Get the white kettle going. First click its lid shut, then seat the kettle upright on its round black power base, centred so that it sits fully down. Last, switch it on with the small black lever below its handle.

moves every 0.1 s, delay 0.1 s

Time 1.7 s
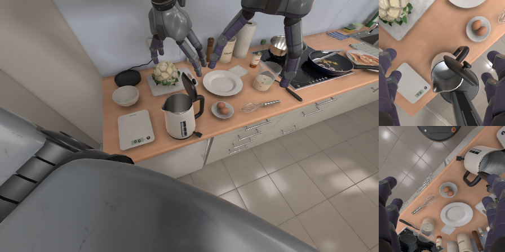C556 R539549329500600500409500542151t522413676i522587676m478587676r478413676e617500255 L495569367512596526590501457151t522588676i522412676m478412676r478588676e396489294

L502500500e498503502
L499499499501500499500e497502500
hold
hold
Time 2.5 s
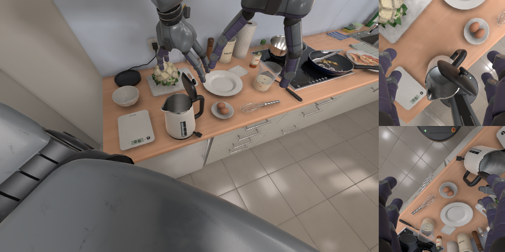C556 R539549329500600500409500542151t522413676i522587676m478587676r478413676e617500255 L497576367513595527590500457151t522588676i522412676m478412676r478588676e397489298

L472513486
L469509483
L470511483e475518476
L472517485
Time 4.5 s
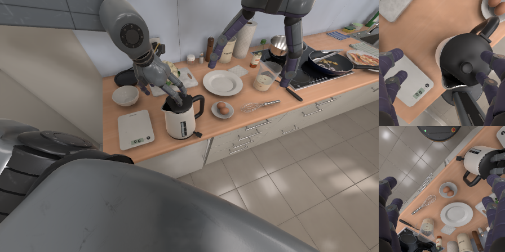C556 R539548329500600500409500542151t522413676i522587676m478587676r478413676e617500255 L479593353514595527590499457131t522575676i522425676m478425676r478576676e380503284

L533507491t500500499i500506499m500506499r500494499
L524514494t500495498i500505498m500505498r500496498
L510523497t500495498i500503497m500503497r500498497
L501528499t500491499i500508499m500508499r500492499
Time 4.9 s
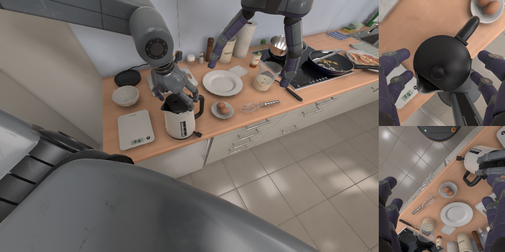C556 R539548329500600500409500542151t522413676i522587676m478587676r478413676e616500255 L491598350512595528590501457115t522570676i522435677m478435677r478566677e389496296

L498529500t500490500i500504500m500499500r500497500
L500522499t500498500i500506500m500506500r500495500
Lt500489501i500522500m500523500r500477500
L500503500t500478500i500539497m500540497r500461497
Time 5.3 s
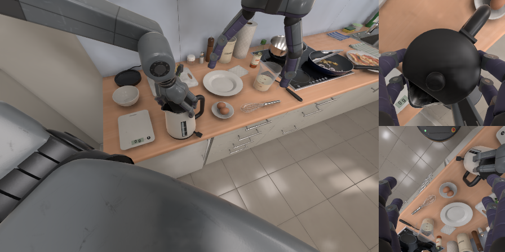C556 R539548329500600500409500542151t522413676i522587676m478587676r478413676e617500255 L491608350513595528590500457108t522563676i522436675m478435676r478565676e394495302

Lt500473499i500546495m500546495r500455495
L500502500r500455495
hold
hold
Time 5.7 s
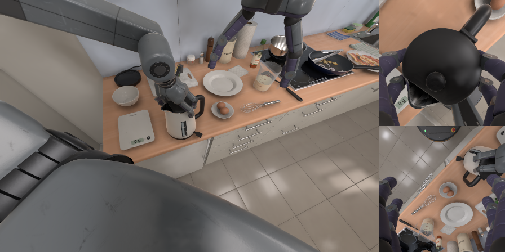C556 R539548329500600500409500542151t522413676i522587676m478587676r478413676e617500255 L491608350513595528590500457105t522562676i522438676m478437676r478564676e394495302

L500492503
L500478507
L500464511
L501457511
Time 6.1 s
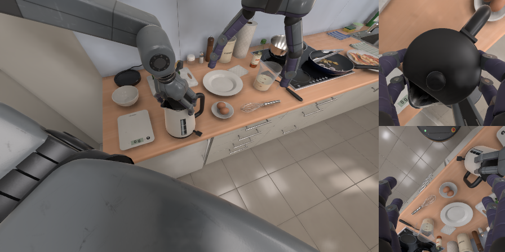C556 R539548328500600499409500542151t522413676i522587676m478587676r478413676e617500255 L491604351513596527590500457105t522563676i522438676m478437676r478564676e393496300

L501462506e494500488
L501478502
hold
hold
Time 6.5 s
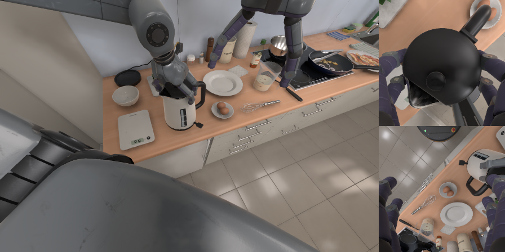C556 R539548329500600500409500542151t522413676i522587676m478587676r478413676e617500255 L491593354513595527590500457105t522562676i522438676m478437676r478564676e390496297

L500493500
L500480503
L500466507
L501459509
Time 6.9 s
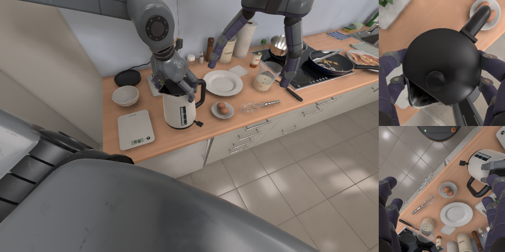C556 R539549328500600499409500542151t522413676i522587676m478587676r478413676e617500255 L491589356513595527590500457105t522563676i522438676m478437676r478564676e390496296

L500460509
L495462510
L488464511
L474471511501499500500
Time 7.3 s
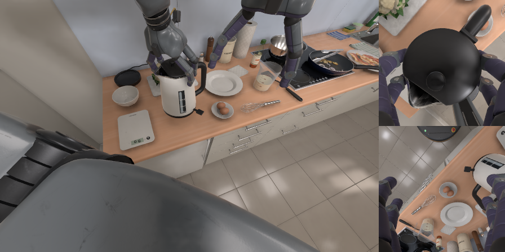C556 R539549328500600499409500542151t522413676i522587676m478587676r478413676e617500255 L489573361513595527590500457105t522563676i522438676m478437676r478564676e388497294

L461480510e476523482
L455492507e476522475
L455501504501499500500e480518471
L455506502e483515468
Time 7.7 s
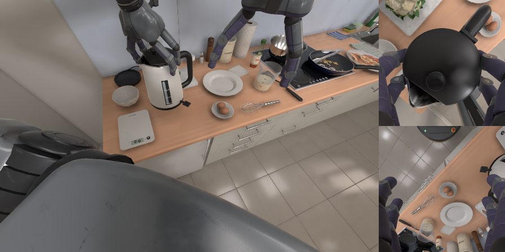C556 R539548328500600499409500542151t522413676i522587676m478587676r478413676e617500255 L473568365513595528590500457105t522563676i522438676m478437676r478564676e379505287

L455507502e487512466
L453507503501498500500e491508464
L451507503e495505463
L450506506
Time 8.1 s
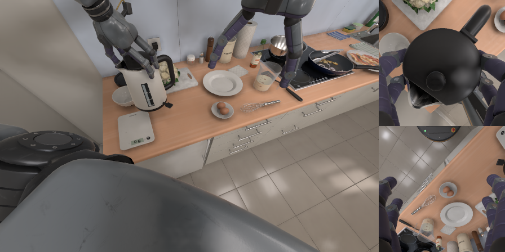C556 R539549328500600499409500542151t522413676i522587676m478587676r478413676e617500255 L452573368513595528591500459105t522563676i522438676m478437676r478564676e372511272

L451505512500499501500
L457503523500498501500
L465501534501498500500
L470500540501498500500
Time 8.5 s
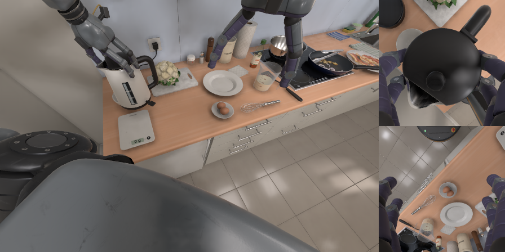C556 R539548329500600500409500542151t522413676i522587676m478587676r478413676e617500255 L432577376512595528592500460105t522563676i522438676m478437676r478564676e372513265

L471499542501498500500
L471499541501498500500
L472498541501497500500
L473499541
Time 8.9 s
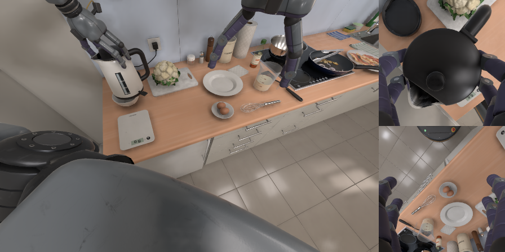C556 R539549328500600500409500542151t522413676i522587676m478587676r478413676e617500255 L419579395511595528593500462105t522563676i522438676m478437676r478564676e371517276

L473500541502498500500
L474501542
L474502543502498500500
L479502536
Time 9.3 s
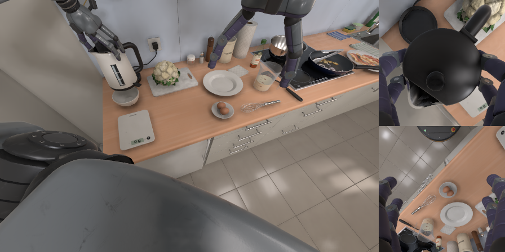C556 R539549328500600500409500542151t522413676i522587676m478587676r478413676e617500255 L406582414511595528594500465105t522563676i522438676m478437676r478564676e371525291

L486499523
L493496514
L495494512502499500500
L495495512
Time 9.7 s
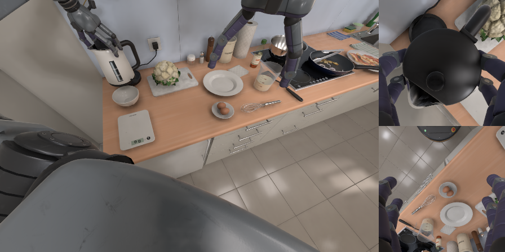C556 R539549328500600499409500542151t522413676i522587676m478587676r478413676e617500255 L400584424510595528594500466105t522563676i522438676m478437676r478564676e373535301

L493496513e505538516
L491499514e509552521
L492502516501499500500e517551526
L495502518501499500500i501544494r501454495e520538524
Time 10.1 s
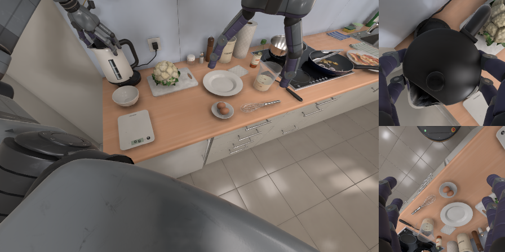C556 R539549328500600500409500542151t522413676i522587676m478587676r478413676e617500255 L396586431510595529594500466105t522563676i522438676m478437676r478564676e376552309

L497502517e519524521
L501505517e517514518
L504509519e516508516
L505512521
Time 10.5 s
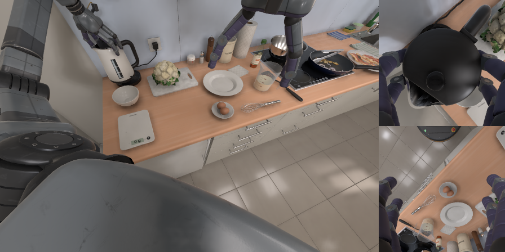C556 R539549328500600500409500542151t522413676i522587676m478587676r478413676e617500255 L394592440510595529594500467105t522563676i522438676m478437676r478564676e385565320

L505513521
L504508514
L503498504
hold
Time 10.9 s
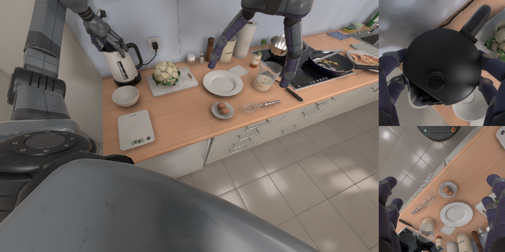C556 R539549328500600499409501542151t522413676i522587676m478587676r478413676e617500254 L395599447510595528594500467105t522563676i522438676m478437676r478564676e392567326

hold
L501492497
hold
L501494499501500499500
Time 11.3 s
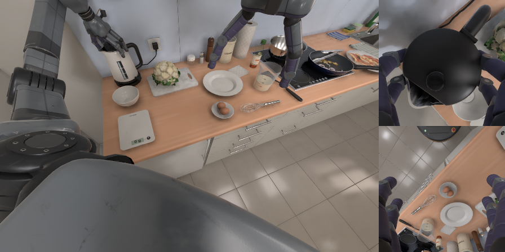C556 R539549328500600500409500542151t522413676i522587676m478587676r478413676e617500255 L395598448509595529594501467105t522563676i522438676m478437676r478564676e392567327

L501493498
L501491497
hold
hold
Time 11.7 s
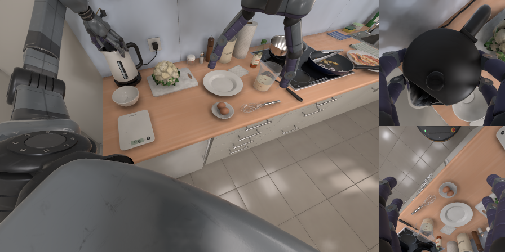C556 R539549328500600499409500542151t522413676i522587676m478587676r478413676e617500255 L396598448510595529594501467105t522563676i522438676m478437676r478564676e392567327

hold
L500501498501500499500
L499506500
L497504505
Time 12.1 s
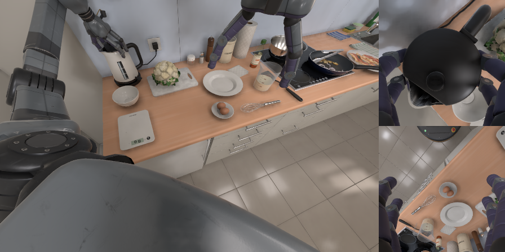C556 R539549328500600499409500542151t522413676i522587676m478587676r478413676e617500255 L395600448510595530594500467105t522563676i522438676m478437676r478564676e391567326

L496499509
L498497507
L500499502
L500501499502499500500
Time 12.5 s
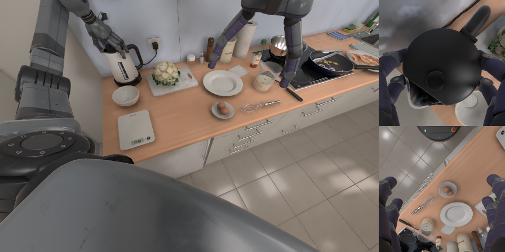C556 R539549328500600499409500542151t522413676i522587676m478587676r478413676e617500255 L394603451510595529594500467105t522563676i522438676m478437676r478564676e395567329

L500506499t499480499i501533497m501533497r501465498
L500504499501500500500t500493500i500511500m500511500r500488501
Lt500501500i500499500m500499500r500501500
Lt500502500i500498500m500498500r500502500
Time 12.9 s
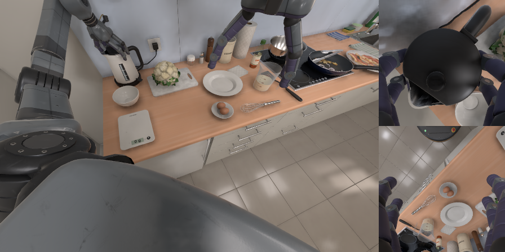C556 R539549329500600500409500542151t522413676i522587676m478587676r478413676e617500256 L394604452510595530595500468107t522564676i522438676m478437676r478565676e394568330

Lt500502500i500497500m500497500r500502500
Lt500503500i500496500m500496500r500503500
Lt500511500i500488500m500489500r500511500
Lt500512500i500488500m500489500r500512500
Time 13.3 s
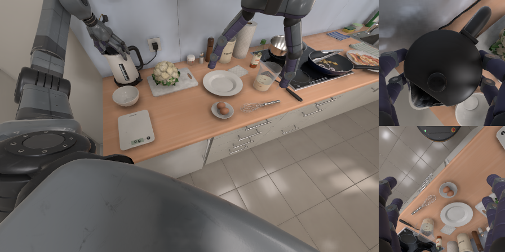C556 R539549329500600500409500542151t522413676i522587676m478587676r478413676e617500255 L394604452510595531595500468114t522568676i522434676m478433676r478569676e394568329

L500501500t500508500r500506500
Lt500502500
hold
Lr500499500
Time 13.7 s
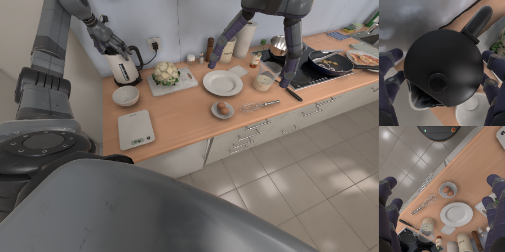C556 R539549329500600500409500542151t522413676i522587676m478587676r478413676e617500255 L394605452510595530595500468135t522578676i522423676m478423676r478578676e394568329

hold
hold
hold
hold
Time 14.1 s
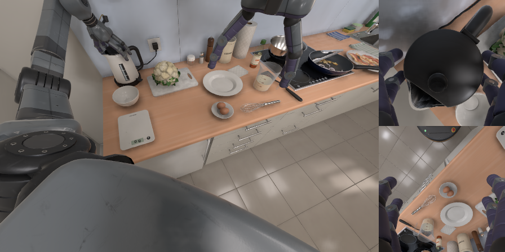C556 R539549329500600500409500542151t522413676i522587676m478587676r478413676e617500255 L394605452510595530595500468135t522577676i522423676m478423676r478577676e394568329

hold
L500500500
L500501500
hold
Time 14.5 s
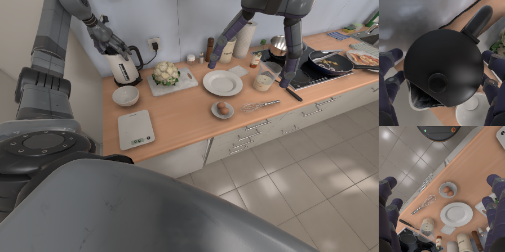C556 R539549329500600500409500542151t522413676i522587676m478587676r478413676e617500255 L394605452510595530595500468135t522577676i522423676m478423676r478577676e394568329

hold
hold
L502499498t500497500i500503501m500504501r500496501
L504499497t500490502i500515503m500515503r500484503
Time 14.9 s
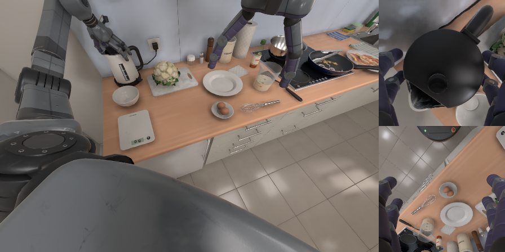C556 R539549329500600500409500542151t522413676i522587676m478587676r478413676e617500255 L394605452510595530595500468135t522577676i522423676m478423676r478577676e394568329

Lt500493500i500506500m500507500r500492500
Lt500491499i500508499m500509499r500491499
Li500505498m500494499r500493499
Lt500494499i500508499m500494499r500491499
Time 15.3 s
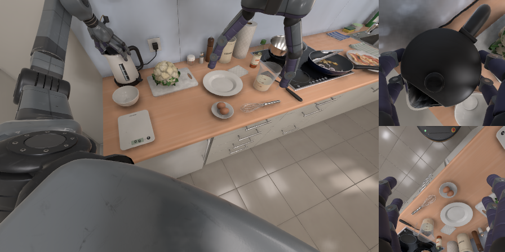C556 R539549329500600500409500542151t522413676i522587676m478587676r478413676e617500255 L395605451510595530595500468114t522567676i522434677m478433676r478566676e393569329

Lt500494500i500497500r500502500
Lt500499500i500504500m500503500r500497500
Lt500492501i500521501m500521502r500480501
Lt500481500i500538497m500537500r500463497
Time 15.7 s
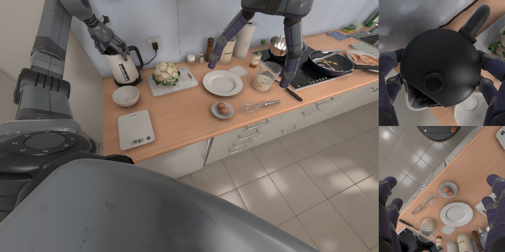C556 R539549329500600500409500542151t522413676i522587676m478587676r478413676e617500255 L395605451510595530595500468109t522562676i522434676m478429676r478564676e393569329

Lt500475499i500545495m500541498r500456495
L500499500m500539498
L500494500m500538498r500456495
L500489500
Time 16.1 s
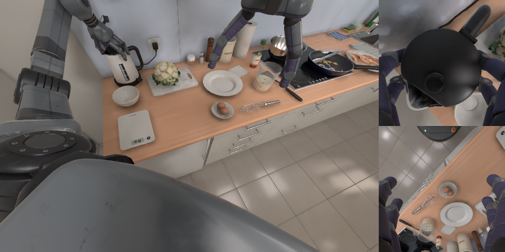C556 R539549329500600500409500542151t522413676i522587676m478587676r478413676e617500255 L395605451510595530595500468105t522561676i522437676m478435677r478563676e394569329

L501489499
L501490498
L501490498
hold
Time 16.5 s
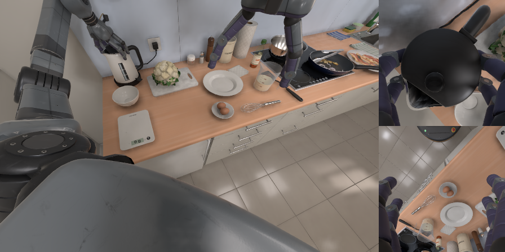C556 R539549328500600499409500542151t522413676i522587676m478587676r478413676e617500255 L395604451510595529595500468105t522561676i522437676m478435677r478563676e394568328

L501492499
L499491501
L498489503501500500500
L499485502
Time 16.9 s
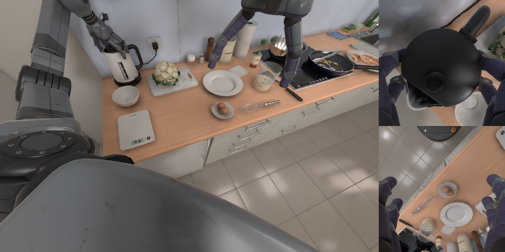C556 R539549328500600499409500542151t522413676i522587676m478587676r478413676e617500255 L394603452510595529595500468105t522561676i522437676m478435677r478563676e395567329

hold
hold
hold
hold
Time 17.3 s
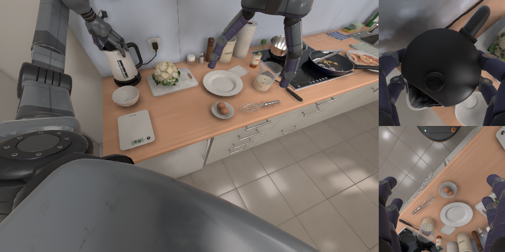C556 R539549328500600499409500542151t522413676i522587676m478587676r478413676e617500255 L394601453510595529595500468105t522561676i522437676m478435677r478563676e396566331

hold
L501494497
L501493496
hold
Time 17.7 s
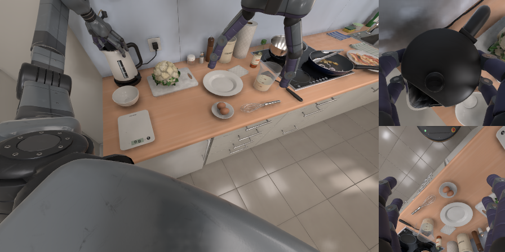C556 R539549328500600499409500542151t522413676i522587676m478587676r478413676e617500255 L394601452510595530595500468105t522561676i522437676m478435677r478563676e396566330

hold
hold
L501497497502500499500
L500501496503500499500
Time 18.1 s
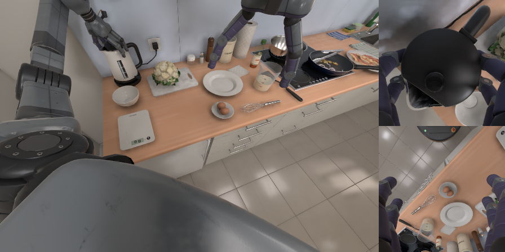C556 R539549328500600499409500542151t522413676i522587676m478587676r478413676e617500255 L394601452510595530595500468105t522561676i522437676m478435677r478563676e396566330

L499502496503500499500
L500501497
L500501498
L501506499t500481500i500532498m500528500r500466498
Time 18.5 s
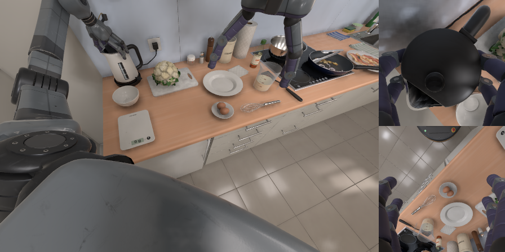C556 R539549328500600499409500542151t522413676i522587676m478587676r478413676e617500255 L394603452510594532595501468105t522561676i522437676m478435677r478563676e393568328

L501505499t500494501i500511501m500510501r500488501
Lt500501500i500499500m500499500r500501500
L499504501t500502500i500498500m500498500r500502500
Lt500502500i500497500m500497500r500502500
